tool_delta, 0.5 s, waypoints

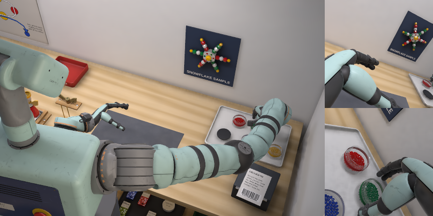R 340 1118 928, 0 100 0, -3 0 100, 66, tips 13 1 105, 18 78 105, 4 80 105. L -137 1012 876, 94 34 -5, -5 0 -100, 81, tips 13 10 103, 18 -89 104, 3 -90 105. Base. Camera 1154, -1 74 67, 100 1 0

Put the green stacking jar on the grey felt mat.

R500500505500500500484t500505500i500491500m500488500 L500500500500500500500t500500500i500500500m500500500 B500500500
